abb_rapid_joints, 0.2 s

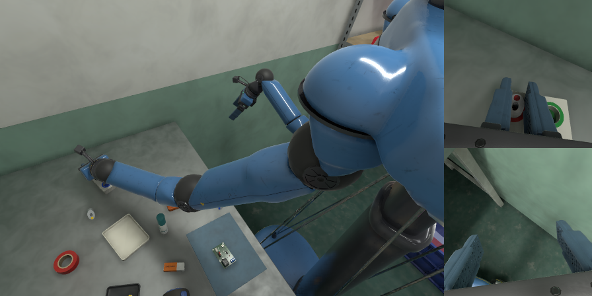R joints 13 10 107 17 -92 144, 572 -260 82, 46 20 -87, 45 -89 3, 94. L joints 15 36 46 28 -28 147, 805 360 45, 85 0 -53, 0 -100 0, 20. Torso joints 650. Base. Camera 54 523 780, 41 -56 -72, -77 -63 5
T_ROB_R: MoveAbsJ [12.7,10.2,107.1,17.1,-92.4,144.3], vmax, fine, tool0;
T_ROB_R: g_MoveTo 94.0;
T_ROB_L: MoveAbsJ [15.1,36.4,45.7,28.0,-27.8,146.7], vmax, fine, tool0;
T_ROB_L: g_MoveTo 19.7;
Set_torso [650.2];
Set_base [0.0,0.0,0.0];

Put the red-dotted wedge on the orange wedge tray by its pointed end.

T_ROB_L: MoveAbsJ [15.1,35.5,50.3,25.1,-31.1,150.0], vmax, fine, tool0;
T_ROB_L: g_MoveTo 9.7;
Set_base [0.1,-0.1,0.0];
